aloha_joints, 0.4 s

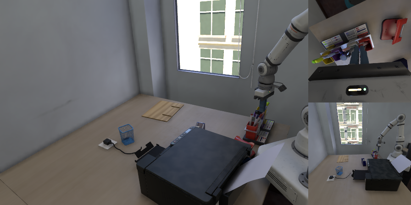R joints -3 4 142 0 35 160, 365 17 194, 0 0 -100, -39 92 0, 4. Torso joints 485. Base. Camera -523 786 785, 88 -19 -43, -26 -96 -9
[-0.054, 0.071, 2.472, 0.005, 0.603, 2.787, 0.03, 0.485, 0.000, 0.000, 0.000]

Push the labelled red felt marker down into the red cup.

[-0.054, 0.092, 2.487, 0.005, 0.565, 2.787, 0.06, 0.485, 0.000, 0.000, 0.000]
